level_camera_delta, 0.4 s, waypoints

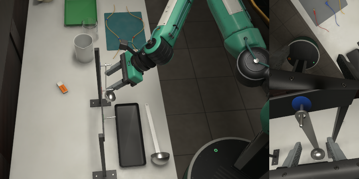R -42 880 618, -74 67 -10, -13 0 99, 59. L 216 763 114, 0 100 0, -78 0 63, 110. Camera 1120, 4 83 55, 100 -5 0

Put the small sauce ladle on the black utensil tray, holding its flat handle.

R498501500500500500460 L500500500
